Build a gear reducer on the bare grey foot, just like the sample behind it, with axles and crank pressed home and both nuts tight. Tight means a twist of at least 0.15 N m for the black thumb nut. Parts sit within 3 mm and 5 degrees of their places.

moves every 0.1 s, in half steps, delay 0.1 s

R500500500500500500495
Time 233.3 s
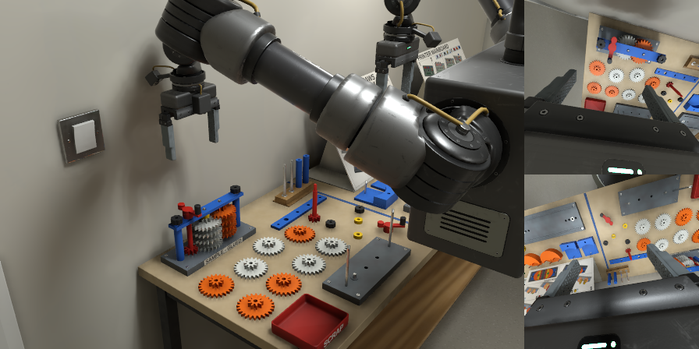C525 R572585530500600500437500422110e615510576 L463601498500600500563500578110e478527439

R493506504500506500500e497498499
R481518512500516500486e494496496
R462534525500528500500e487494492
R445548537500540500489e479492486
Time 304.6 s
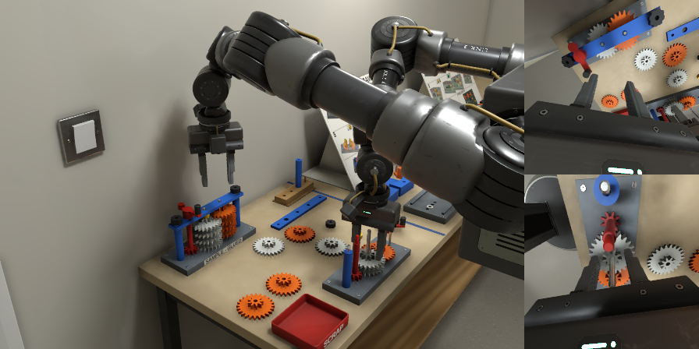C525 R555658486500600500413500549041e571556535 L474623503500600500597500524045e501541447

R500418500
R497412503500504500500
R494420508500510500500
R484446522500522500500
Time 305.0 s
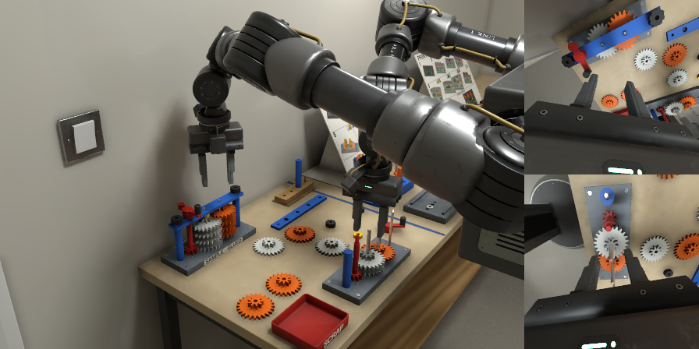C525 R555643486500600500413500550041e573545536 L474623503500600500597500524045e501541447

R474472536500536500504
R461492548499552498500
R450498560499562498500
R448504565500568500500
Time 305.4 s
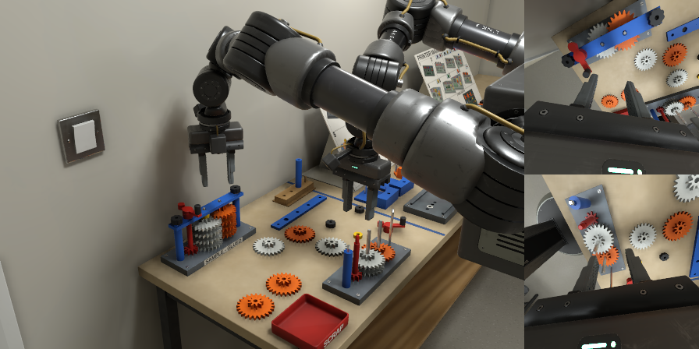C525 R548637494500600500431501572045e577540540 L474623503500600500597500524045e501541447

R446512566501570502500e508516518
R448524565500570500500
R446536566500570500500
R446548566500570500500
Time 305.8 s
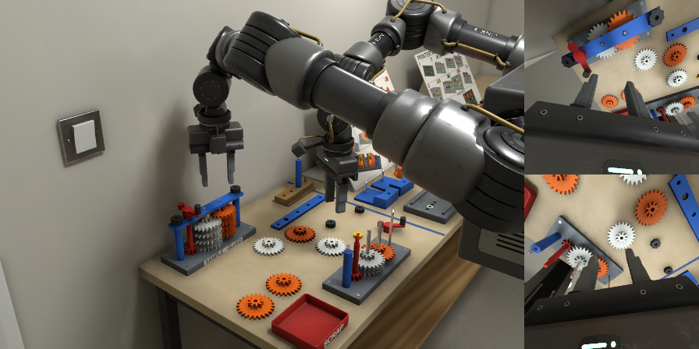C525 R537640507501600499473501596045e579544544 L474623503500600500597500524045e501541447

R446560566503570501500
R449566565503566501500
R450568560503564501500
R460558551501554502500
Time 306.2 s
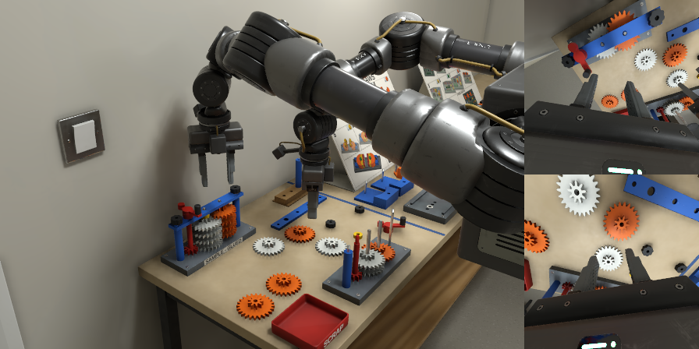C525 R527652520501600499520500598045e577556545 L474623503500600500597500524045e501541447

R469544535501540502500
R481526521501524502500
R490510509
hold
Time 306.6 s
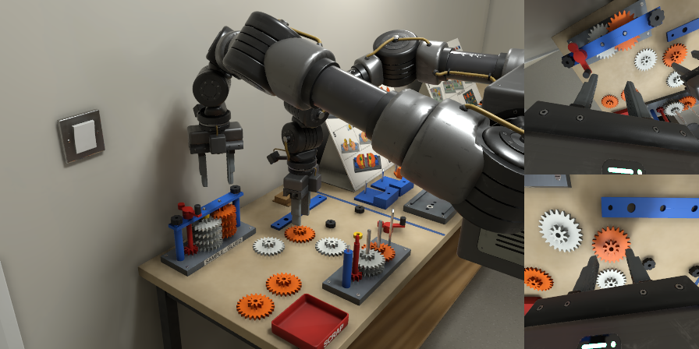C525 R521660527500600499544501590045e575565543 L474623503500600500597500524045e501541447

R500500500
R501500497500500500500
hold
hold
R500500500
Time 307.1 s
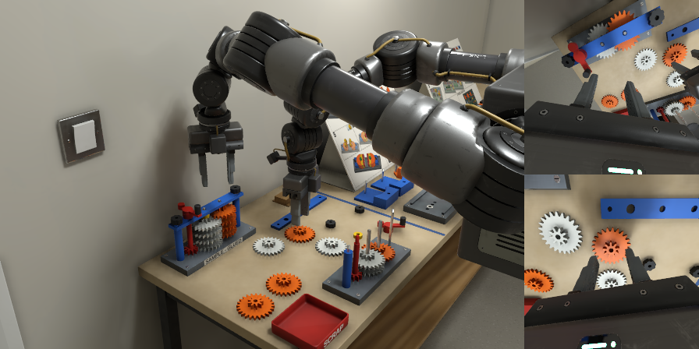C525 R521660527500600499544500590045e575565543 L474623503500600500597500524045e501541447

hold
R500512500
R500528500
R500538500
R498540501
R500530500
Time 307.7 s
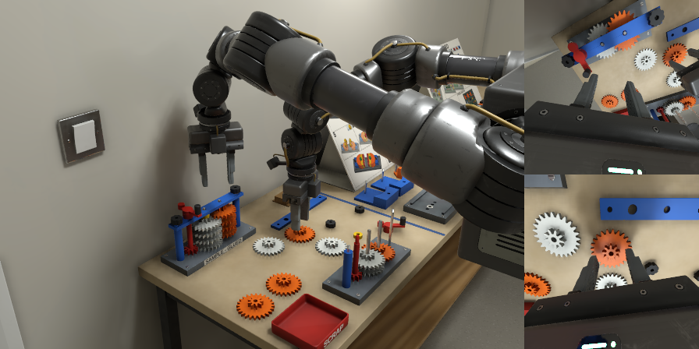C525 R521664527500600499544501590045e574568542 L474623503500600500597500524045e501541447

R500516500500500500460
R500504500500500500460
R500500500500500500460
R500498500500500500490
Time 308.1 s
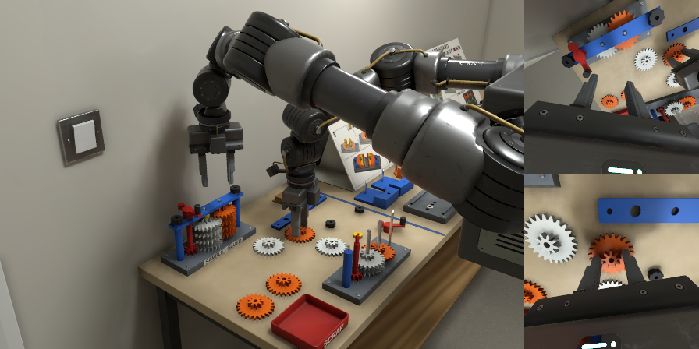C525 R521668527500600499544501590031e574571541 L474623503500600500597500524045e501541447

R500498500500500500490
R502484499500500500490
R503464497501498502500
R511436490501488502500
